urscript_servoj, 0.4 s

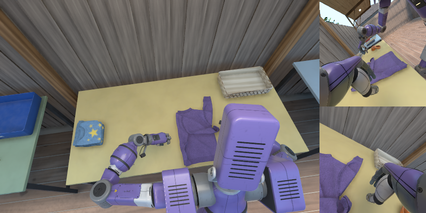R joints 50 46 -35 127 18 -95 64, 475 -215 886, 4 0 -100, 95 -32 4, 27, tips 15 26 124, 21 68 125, 4 68 125, -13 68 121. L joints 33 81 -27 120 120 -48 -68, 356 208 903, 4 -26 -97, -17 95 -26, 21, tips 15 -29 124, 21 -65 125, 4 -65 125, -13 -65 122. Torso joints 428. Base. Camera 37 216 1943, 49 0 -87, -11 -99 -6
servoj([0.8798, 0.7941, -0.6166, 2.2233, 0.3165, -1.6618, 1.1183]) # right
rq_move(183) # right
set_thumb([0.015, 0.026, 0.124]) # right
set_index([0.021, 0.068, 0.125]) # right
set_middle([0.004, 0.068, 0.125]) # right
set_ring([-0.013, 0.068, 0.121]) # right
servoj([0.5812, 1.4068, -0.4626, 2.1021, 2.1024, -0.8359, -1.1934]) # left
rq_move(200) # left
set_thumb([0.015, -0.029, 0.124]) # left
set_index([0.021, -0.065, 0.125]) # left
set_middle([0.004, -0.065, 0.125]) # left
set_ring([-0.013, -0.065, 0.122]) # left
set_torso([0.428])
set_base([0.000, 0.000, 0.0000])

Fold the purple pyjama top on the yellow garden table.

servoj([0.8960, 0.6089, -0.6765, 2.1093, 0.2158, -1.8313, 1.2562]) # right
rq_move(182) # right
set_index([0.021, 0.067, 0.125]) # right
set_middle([0.005, 0.068, 0.126]) # right
set_ring([-0.013, 0.069, 0.121]) # right
servoj([0.5803, 1.4072, -0.4623, 2.1027, 2.1032, -0.8345, -1.1944]) # left
set_thumb([0.015, -0.028, 0.124]) # left
set_base([0.000, 0.000, 0.0001])
